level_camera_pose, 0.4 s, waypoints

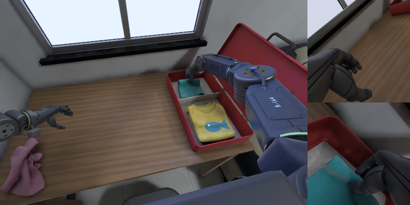R 213 572 614, 3 99 -12, -24 12 96, 9, tips 13 28 106, 18 49 106, 4 49 106, -11 43 103, -23 44 92. L -355 480 279, 19 98 10, -20 14 -97, 44, tips 13 -11 105, 18 -67 105, 3 -67 105, -11 -68 102, -23 -70 92. Base. Head -12 52. Camera 623, 0 79 61, 100 0 0
R553643403503599488476512596009t500500500i500500500m500500500r500500500l500500500 L411620320519598510480514403044t500500500i500500500m500500500r500500500l500500500 B500500500 E500500

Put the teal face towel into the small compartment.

R554640403501600494476506597015t500499499i499502499m500502499r500508500l500509500 Li500501500r500501500l500501500
